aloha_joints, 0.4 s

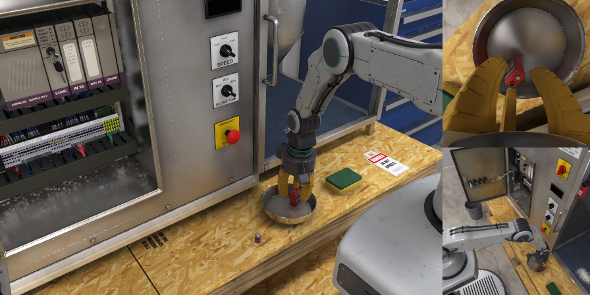R joints 13 88 67 21 6, 547 -115 649, 7 -2 -100, 34 94 1, 41. Torso joints 542. Camera -104 539 1390, 71 -45 -54, -56 -83 -3
[0.232, 1.535, 1.166, 0.369, 0.112, 0.41, 0.542]

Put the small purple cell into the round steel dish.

[0.220, 1.447, 1.266, 0.362, 0.102, 0.39, 0.543]
